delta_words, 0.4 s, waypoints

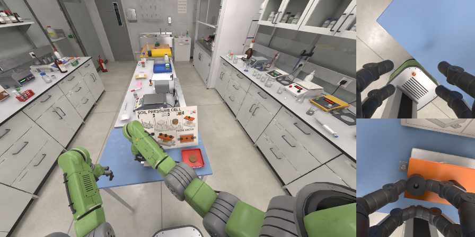R -208 672 373, 0 100 0, 95 0 32, 19, tips 19 -16 146, 18 19 146, -18 5 141, -18 -5 141. L -408 690 235, 0 100 0, 62 0 79, 57, tips 18 36 146, 18 -37 146, -18 -36 146, -18 36 146. Base. Camera 765, 0 68 73, 100 0 0

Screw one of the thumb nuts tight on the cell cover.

R right 1 up 1 tipaway 0 close 15t499535479i500451466m500466475r500534475 L right 0 tipaway 0 open 1t500500500i500499500m500500500r500501500 B500500500
